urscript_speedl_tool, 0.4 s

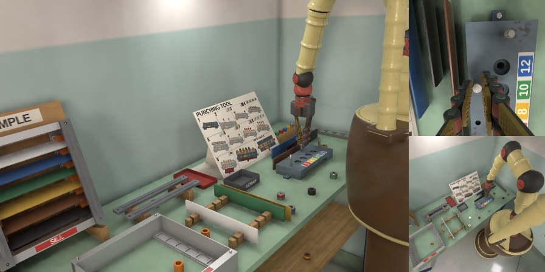R 386 578 1507, 0 100 -1, 74 -1 -68, 14. Base. Camera 1483, -2 33 94, 100 7 0

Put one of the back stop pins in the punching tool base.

speedl(in_tool([0.002, -0.002, 0.009, 0.00, 0.00, 0.00]), a=5)
rq_move(255)
set_base([0.000, 0.000, 0.000])
